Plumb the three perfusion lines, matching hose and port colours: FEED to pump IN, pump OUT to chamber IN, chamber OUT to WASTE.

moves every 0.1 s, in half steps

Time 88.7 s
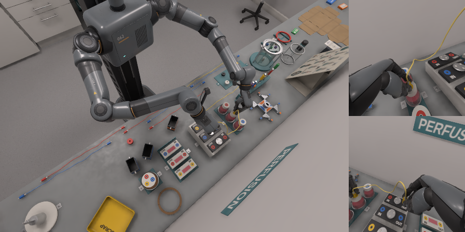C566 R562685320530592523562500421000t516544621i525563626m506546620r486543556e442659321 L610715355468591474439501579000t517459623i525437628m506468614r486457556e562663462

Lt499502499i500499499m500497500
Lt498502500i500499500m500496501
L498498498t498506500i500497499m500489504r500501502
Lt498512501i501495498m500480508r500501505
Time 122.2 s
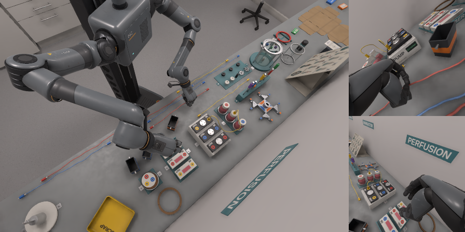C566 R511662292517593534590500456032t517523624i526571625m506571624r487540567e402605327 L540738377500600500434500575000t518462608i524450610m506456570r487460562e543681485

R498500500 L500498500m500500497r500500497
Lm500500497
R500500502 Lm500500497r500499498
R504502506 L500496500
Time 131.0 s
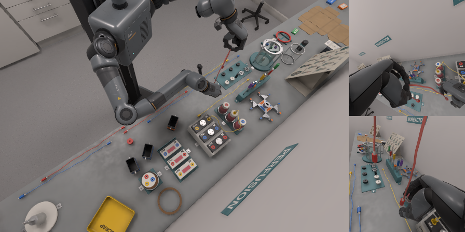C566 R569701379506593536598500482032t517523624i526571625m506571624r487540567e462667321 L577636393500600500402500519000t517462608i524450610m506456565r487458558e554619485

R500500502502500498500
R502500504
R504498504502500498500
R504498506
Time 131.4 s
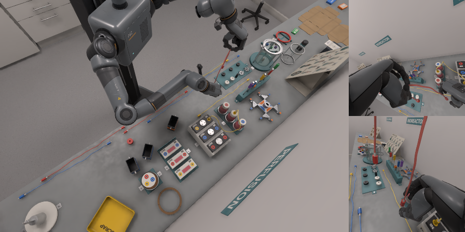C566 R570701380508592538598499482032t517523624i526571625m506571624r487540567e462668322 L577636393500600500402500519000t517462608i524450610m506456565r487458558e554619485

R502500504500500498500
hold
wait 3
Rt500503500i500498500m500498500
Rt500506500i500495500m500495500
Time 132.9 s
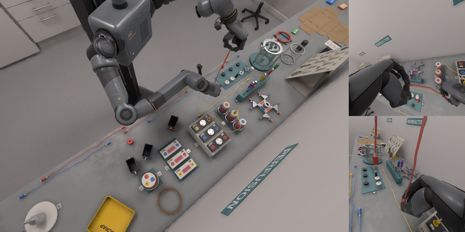C566 R570701380508592538598499482009t517534624i525559625m506558625r487540567e462668322 L577636393500600500402500519000t517462608i524450610m506456565r487458558e554619485

Rt500500499i500499500m500495500
Rt500499499i500500499m500495500
Rt501511497i499493498m500497498
Rt504532487i499483494m500489493r500500498
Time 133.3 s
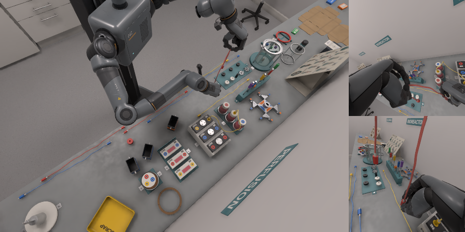C566 R570701380508592538598499482005t516534623i525559625m506552624r487540567e462668322 L577636393500600500402500519000t517462608i524450610m506456565r487458558e554619485

Rt508546474i498474488m500482487r500500497
Rt510546470i497469484m500482488
Ri497467483r500500497
Rr500500497
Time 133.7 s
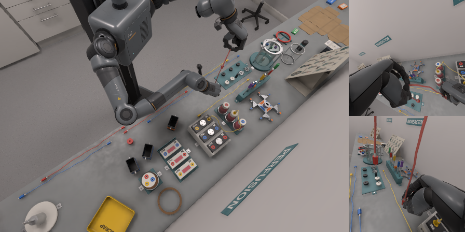C566 R570701380508592538598499482000t514541622i525560626m506547620r487540564e462668322 L577636393500600500402500519000t517462608i524450610m506456565r487458558e554619485

R500498500i497466482
R498488498m500484489r500500497 L500502500498498500500
R498474496500502500500e502482492 L500504500496498502500
R498452494500504500500 L500506502492500504500
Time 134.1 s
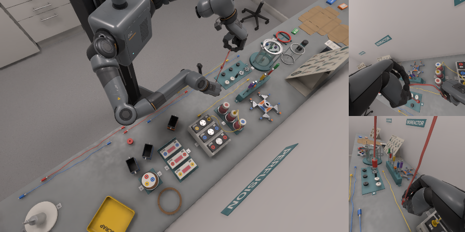C566 R569698379509592538598499481000t514541622i525560626m506547620r487540560e462666321 L577637393500600499402500519000t517462608i524450610m506456565r487458558e554620485

R496432492500506500500i497465482r500501497 L502510502488500505500
R495414490500506500500 L504512504484500505500
R495402488502506500500 L502514504482500507500
R495398486502508502500 L502516504480500507500
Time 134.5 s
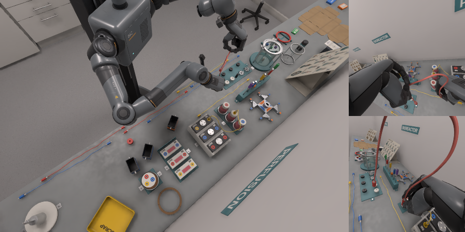C566 R569680377511592538597498477000t514541622i525560626m506547620r487541557e463659319 L578639394495599487402498519000t517462608i524450610m506456565r487458558e554624491

R495398486502508502500t512544471i497465481r500502499 L502516502480500507500
R495400486502508500500e508450492 L504516502482500507500
R495400484502508500500 L502516502482500507500
R495398488502508500500 L502516502482500507500
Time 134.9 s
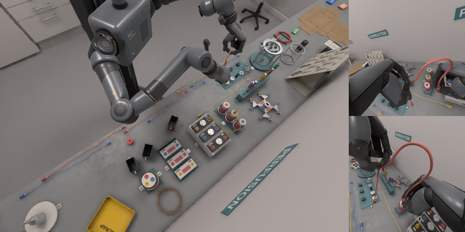C566 R568658373512591538596499470000t514541622i525560626m506547620r486543556e465648317 L578643394490596473402496519000t517462608i524450610m506456565r487458558e554629498

R497398490500508500500 L502516502481500509500
R498398494500508502500 L502516502479500509500
R500398498502508502500 L504518502480500507500
R502400502502508500500 L504520504482500507500e488512531
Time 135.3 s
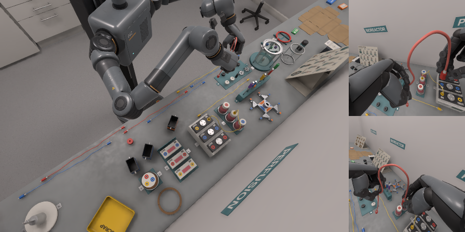C566 R567635372514591539593501465000t514541622i525560626m506547620r486543556e471638319 L579646393485590459402493520000t517462608i524450610m506456565r487458558e552634504

R502400502502508500500e525442518 L504522504483500509500e488514531
R502398500500508500500i497464480m500484489 L504530502483500509500
R502400500500508500500 L506536500485502509500
R502412502502506500500 L506540500489502511500
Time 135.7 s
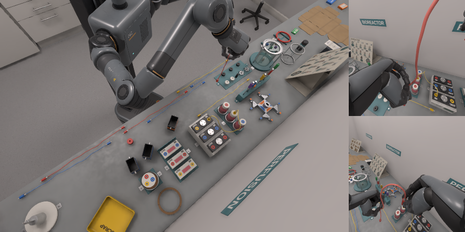C566 R568613372516591538591501459000t515541622i525560626m506547620r486543556e476625324 L579652393478583448403488522000t517462608i524450610m506456565r487458558e550638510

R502424500502506498500 L506536500491502510500
R500448500 L504528498494502506500
R500466500500504500500t513543472i497463480 L502516500496502504500
R500482500 L500508500
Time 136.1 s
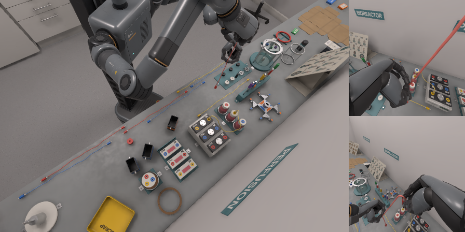C566 R569601372517591538590502456000t515541622i525560626m506547620r486543556e479618328 L580658393473579444404484524000t517462608i524450609m506456565r487458558e549642512

hold
R498496498
hold
hold
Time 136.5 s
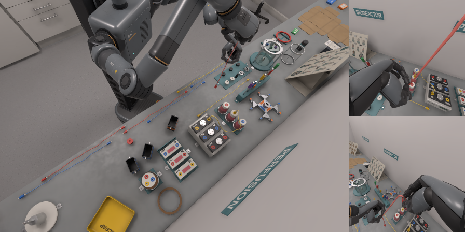C566 R569600372517591538590502456000t516541622i525561627m506545620r486543556e480617328 L580658393473578444404484524000t517463608i524450609m506456565r487458558e549642512

Ri497461478
Lt501496498i500503497r500500501
R500498500 L500504502t500504500i501494500m500500503r500501503
Lt500514501i502482500m500500506r500502506
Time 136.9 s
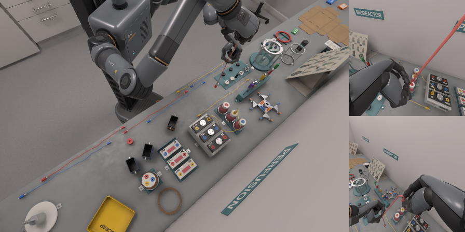C566 R569600372517591538590501456000t517542622i525561627m506544619r486543556e480617328 L580658393473578444404484524000t518463607i524449609m506456566r487458559e549642512

L500504502t499519502i502477501m500499507r500502507
R500500500 Lt500516500i502482500m500500506r500500506
Rt510542473m500487491 Lm500500504r500500504
hold
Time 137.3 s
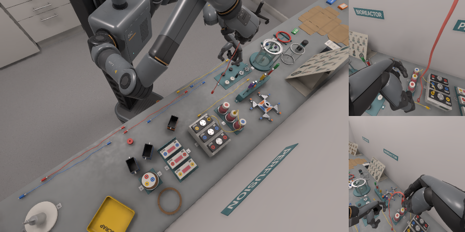C566 R569600372518591538590501456000t517542622i525561627m506543619r486543556e480617328 L580659393473579444404484524024t517481608i526426609m506456574r487459566e549642513

Li500499500
hold
hold
L505496510
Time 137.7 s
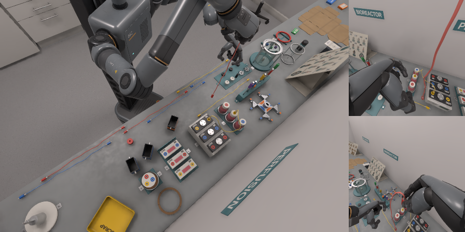C566 R569600372518591538590501456000t517541622i525561627m506543619r486543556e480617328 L581659393473579444404484524025t517482608i526426609m506456575r487460567e549642513

L512490529502500500500
L521484549
Ri497460477 L528478564
L530476564500498502500
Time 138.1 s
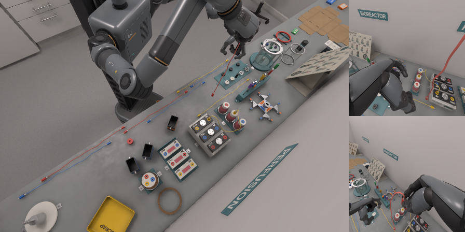C566 R569600372518591538590501456000t517541622i525561627m506543619r486543556e480617328 L585655403473579445404484524025t517482608i526426609m506456575r487460567e545639520

L523482547
L514490529
L505496510502502500500
hold
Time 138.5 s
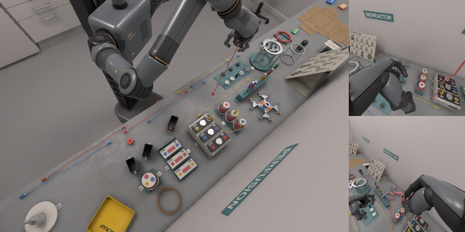C566 R569600372518591538590501456000t517541622i525561627m506543619r486543556e480617328 L589653411473579445404483524025t517482608i526425609m506456575r487460567e542636524

hold
hold
hold
hold
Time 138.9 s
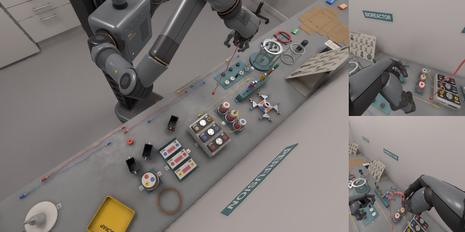C566 R569600372518591538590501456000t517541622i525561627m506543619r486543556e480617328 L589653410472579446404483524025t517482608i526425609m506456575r487460567e542636524

Rt510542474i497459477 Lt500501502i500498503m500500502
Lt500506509i501490511m500498516
Lt499517515i502478515m500482538
Lt500525512i502473510m500450545
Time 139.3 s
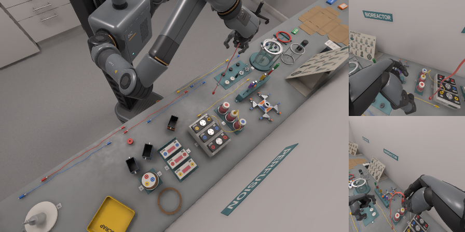C566 R569600372518591538590501456000t517542623i525561627m506543619r486543556e480617328 L589653410472579446404483524038t517489617i527414621m506454592r487460567e542636524

Lt500523505i501483504m500441532
Lm500455512
Rm500488491 Lt500507499i500497499m500478501
Rt511541474i497458476
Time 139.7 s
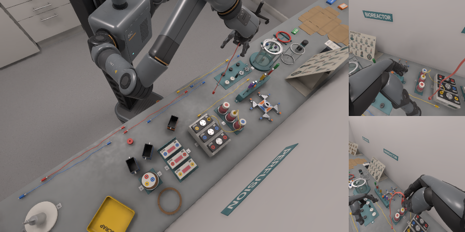C566 R569600372518591538590501456000t517542623i525561627m506543619r486543556e480617328 L589653410472579446404483524096t517511622i529396624m506396625r487460567e542636524

hold
hold
Rt510541474
Li500499500
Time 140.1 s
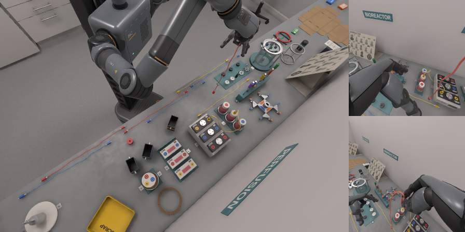C566 R569600372518591538590501456000t518542623i525562627m506539617r486543556e480617328 L589653410472579446404483524096t517513622i529397624m506393625r487460567e542636524

Rt508541475m500491494 L500502500t500495502i500504500m500506500
L498508500500500498500t500489502i499510500m500512500
L494518498502502496500i499512500m500512500
L490528497504504496500t500489500i499511500m500512500
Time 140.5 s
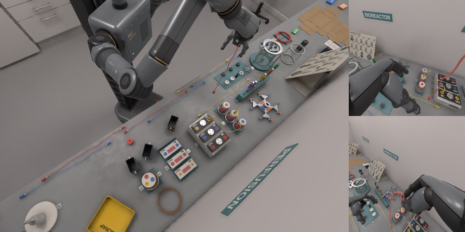C566 R569600372518591538590501456000t517542623i525561627m506538617r486543556e480617328 L588655410473580446404484524082t517504624i528406625m506403625r487460567e542637524

L490536497506506494500t500490500i499512500m500512500
L488540495506506494500t500490500i499512500m500512500e498502504
L488542495506506494500t500488500i499511500m500512500e500506502
L492542496506506492500t500489500i499512500m500512500e502512498
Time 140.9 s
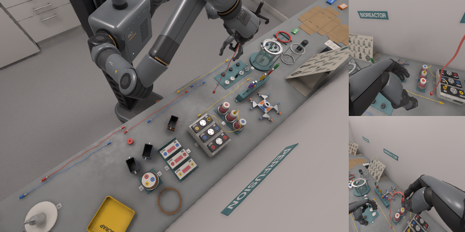C566 R569600372518591538590501456000t517542623i525561627m506538617r486543556e480617328 L586663409475584451405487528056t517492624i527421625m506418625r487460567e542638524

L492546494506506492500t500490500i500505500m500511500
L494546492506506492500t500491500i500505500m500505500
L497546490506506492500t500501500m500501500
L499544490506506492500t501487498i499510499m500507498r500500498
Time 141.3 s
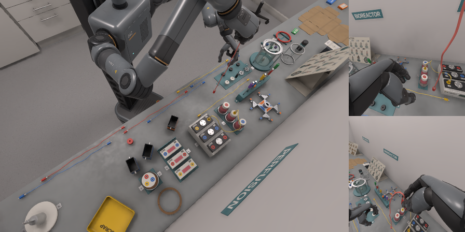C566 R569600372518591538590501456000t517542623i525561627m506538617r486543556e480617328 L585674408478587457406491532038t517481624i526428625m506427625r487460567e543642523

L496544492506508492500t500498500i500501500m500502500r500500499
L496544492506508492500t500491498i500503499m500504499
L494544492506506492500t499502500i500496500m500498501r500500501
L492544494506506494500
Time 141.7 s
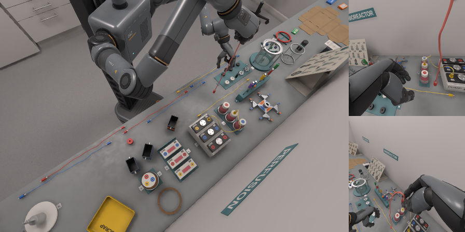C566 R569600372518591538590501456000t517542623i525561627m506538617r486543556e480617328 L584684406481591463407495536027t517475623i525432624m506431624r487460566e543647521

L486542495506506494500
L482542499506506492500
L478538503506506492500
L474538504504504494500
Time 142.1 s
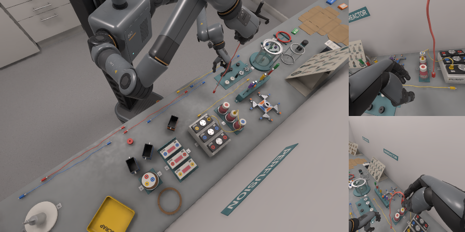C566 R569600372518591538590501456000t517542623i525561627m506538617r486543556e480617328 L581693406484593468409498541032t517478623i526429624m506429625r487460567e543651520

L474534504504504494500
L476532505504504496500
L482524503504504496500
L488516501
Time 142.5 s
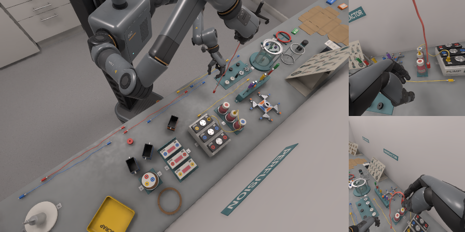C566 R569600372518591538590501456000t517542623i525561627m506538617r486543556e480617328 L576700407486595471410500543032t517478623i526429624m506429625r487460567e542654521

L494508502
hold
L498500500
Le502492500
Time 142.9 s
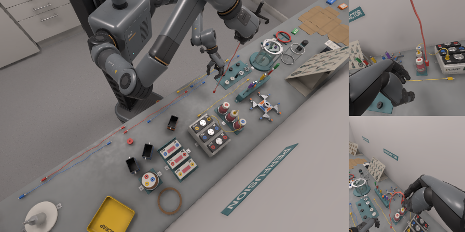C566 R569600372518591538590501456000t517542623i525561627m506538617r486543556e480617328 L575701407486595472410500543032t517478623i526429624m506429625r487460567e541655522

L500500500
hold
hold
L500500494500498500500
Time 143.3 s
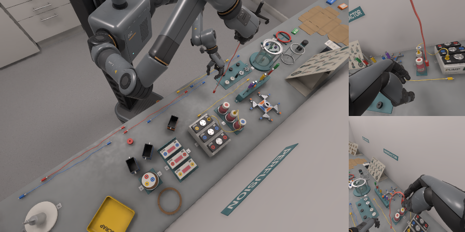C566 R569600372518591538590501456000t517542623i525561627m506538617r486543556e480617328 L575701407486595472410500543032t517478623i526429624m506429625r487460567e542654522

L501502486498494500500
L504502472494488500500
L505504456490480501500
L505506446488474503500
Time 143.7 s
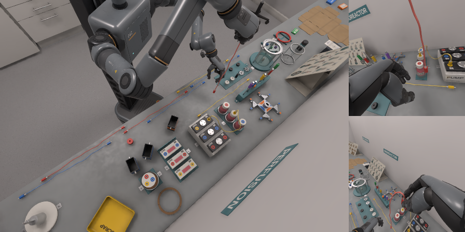C566 R569600372518591538590501456000t517542623i525561627m506538617r486543556e480617328 L576702399489593465405501532032t517478623i526429624m506429625r487460567e544659516

L506506440488472501500
L505504444490476501500
L503500450492482502500
L499498458494488500500
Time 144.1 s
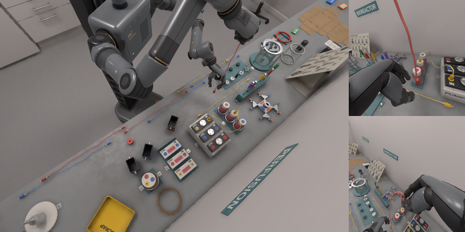C566 R569600372518591538590501455000t517542623i525561627m506538617r486543556e480617328 L577702387494590457401501516032t517478623i526429624m506429625r487460567e546668504

Rt507541475m500492493 L496498466e508506466
L497498476
L499496482
hold
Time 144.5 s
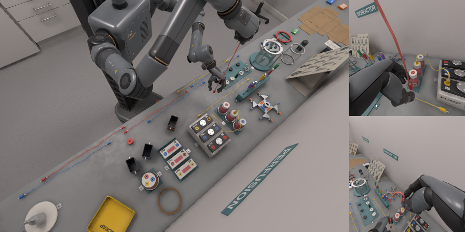C566 R569600372518591538590501456000t517542623i525562627m506538617r486543556e480617328 L577702382495590457401501515032t517478623i526429624m506429625r487460567e547669498

L498500498
hold
hold
Lm500501500
L500500498t500495500i500504500m500505500
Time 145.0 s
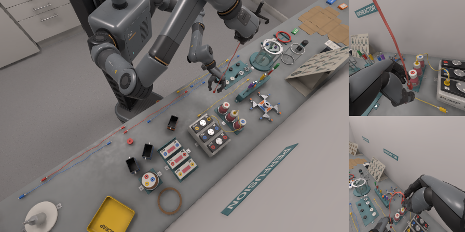C566 R569600372518591538590501456000t517542623i525562627m506538617r486543556e480617328 L576702382495590457401501515032t517478623i526429624m506429625r487460567e547669497

L500500496500498502500
Li500504500m500505500
L498498500500500500500t500497500i500504500m500505500
Lt500497500i500504500m500505500
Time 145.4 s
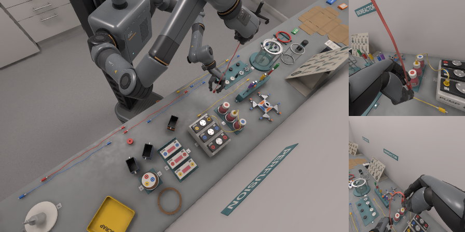C566 R569600372518591538590501456000t517542623i525562627m506538617r486543556e480617328 L576702381494590457401501514022t517473623i525434624m506435625r487460567e547669497

Li500504500m500505500
Lt500497500i500504500m500505500
Lt500497500i500504500m500505500
Lt500497500i500504500m500506500
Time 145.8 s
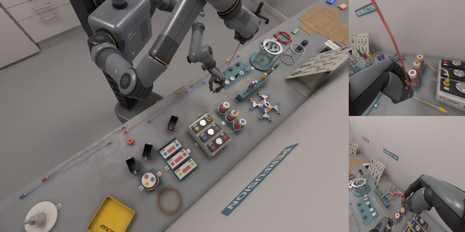C566 R569600372518591538590501456000t517542623i525562627m506538617r486543556e480617328 L576702381494590457401501514013t517470623i525439625m506441625r487460567e547669497

Lt500496500i500505500m500506500
Li500505500m500506499
Lt500496500i500505500
Lt501491497i500504498m500504497r500500499
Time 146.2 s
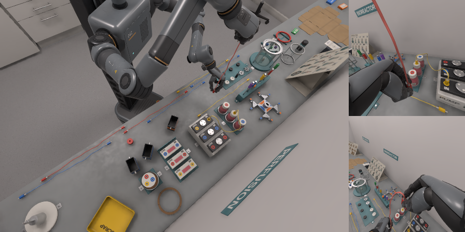C566 R569600372518591538590501456000t517542623i525562627m506538617r486543556e480617328 L576702382494590457401501514006t517467624i524443625m506448624r487460567e547669497

L500500500t504471488i499513494m500512493r500500497
Lt507456474i498522488m500519487
Lt508456471i498527485m500518488r500500497
Lt509459473i497531484m500517489r500500497
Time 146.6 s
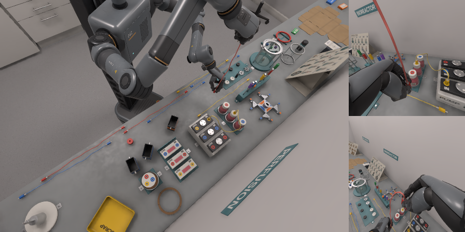C566 R569600372518591538590501456000t517542623i525562627m506538617r486543556e480617328 L576702382494590457401501514000t515460621i525440625m506455620r487460564e547669497

Lt509461474r500500497
Lt509460474i497533483r500500497
R498500498 L500498500m500516489r500500497
R496508494500502500500 L504494498500504500500t509459474i497534483m500517489
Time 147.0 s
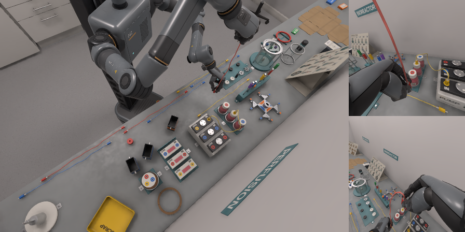C566 R569600372518591538590501456000t517542623i525562627m506538617r486543556e479617328 L576702382494590457401501514000t515460621i525441625m506457620r487460560e547669497

R495518488500504500500 L510490497500508498500m500517488r500499498
R489534477500506500500 L519482491500514498500t510458473i497534482r500499498
R484550467500510500500 L527472488502522498500
R481564457498514500500 L535464486502528498500
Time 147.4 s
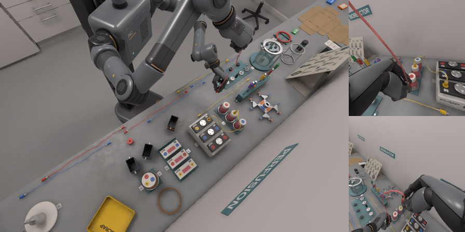C566 R566608367520591537587501451000t517542623i525562627m506538617r486543556e475622323 L580698380491590458403502525000t516461622i525441626m506458620r487459557e549666497

R479572451498516502500 L539460484502530498500t510457472i497534481m500516488r500499499
R477576451498516502500e444534465 L539458482502532498500
R477576453498516502500e444532469 L539458482502532496500
R477576453498516502500 L539458484502532496500
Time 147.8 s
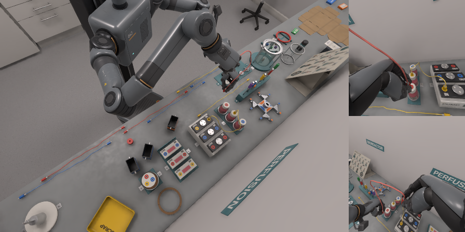C566 R562624356523591533580501440000t517542623i525562627m506538617r486543556e464630316 L588689376483591463412503548000t516461622i525441626m506458620r487458557e552658494

R479574453498516502500 L541458486502532496500
R479574451498516502500 L541458484502532498500
R477576451498516502500 L539460482502532498500
R477576451498516502500 L535470484502528496500
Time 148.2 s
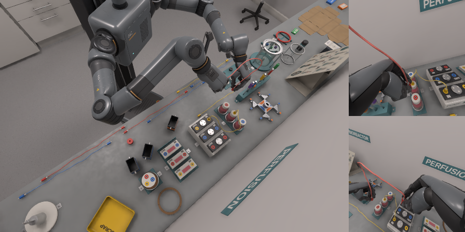C566 R557641345526592529572501431000t517542623i525562627m506538617r486543556e452638312 L597680373476592469427504568000t516461622i525441626m506458620r486458557e555650487

R477576453498516500500 L529488486502526496500
R479578457498516500500 L521516489500520498500
R482580463500514502500e456518495 L514544495500512498500
R489584475500508502500e466520498 L508570500
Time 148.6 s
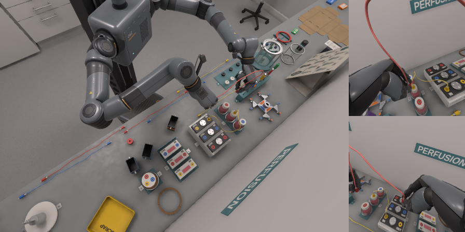C566 R552659336529592525564501423000t517542623i525562627m506538617r486543556e441643310 L602683370473593474438504579000t516461622i525441626m506458620r486458557e555650480

R495588486498504500500e476526501 L504584502t510457473i497535481m500516488r500499500
R498584494e480526501 L500584500
R500578498500502500500 L500576500
R500562500 L498558500e494520498
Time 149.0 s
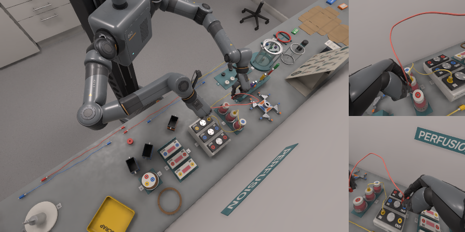C566 R551677334530593524562500422000t517542623i525562627m506538617r486543556e437648310 L602701370473593474438504579000t516461622i525441626m506458620r486457557e554658479

R500546500 L500544502i497536480m500517488e496512498
R498526500 L498528500
R498514500 L498516500
R498506500 L500506500
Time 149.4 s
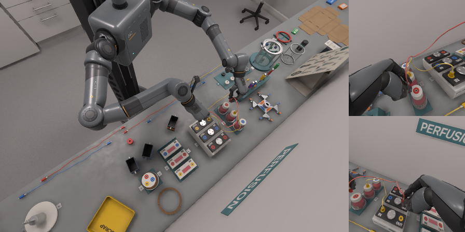C566 R551684334530593524562500421000t517542623i525562627m506538617r486543556e436651311 L602708370474593474438504578000t516461622i524442626m506459621r486457557e553660479

Lt510455472i497536480m500516487
hold
hold
hold
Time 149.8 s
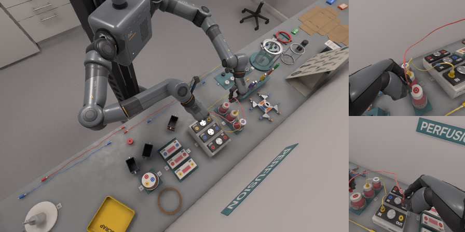C566 R551685334530593524562500421000t517542623i525562627m506538617r486543556e435651311 L602709370474593474438504578000t516461623i524442626m506459621r486457557e553660478

hold
Li497537479
hold
hold
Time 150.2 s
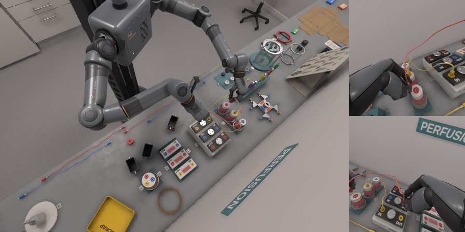C566 R551685334530593524562500421000t517542623i525562627m506538617r486543556e435651311 L602708370474593474438504578000t516461623i524442626m506459621r486457557e553660478

L498500500
L494504496
L490508493500502498500
L487512491498502498500
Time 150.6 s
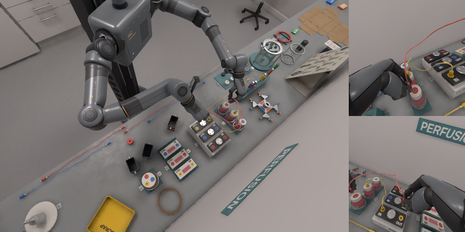C566 R551685334530593524562500421000t517542623i525562627m506538617r486543556e435651311 L601709369474593474439505579000t516461623i524442626m506459621r486457557e553660478

L485514489
L488512493
L494510498
R502500502 L500512500500500498500
